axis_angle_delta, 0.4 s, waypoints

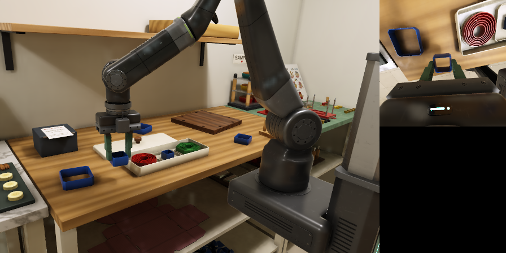R 357 392 947, 0 1 -100, -17 -98 -1, 44. Base. Camera -310 741 1270, 70 -65 -30, -66 -75 6

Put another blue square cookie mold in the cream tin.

position: 3.4 -15.8 1.2; rotation: -0.07 -0.03 1.00 7.5; gripper: 4.0
base: 0.0 0.0 0.0
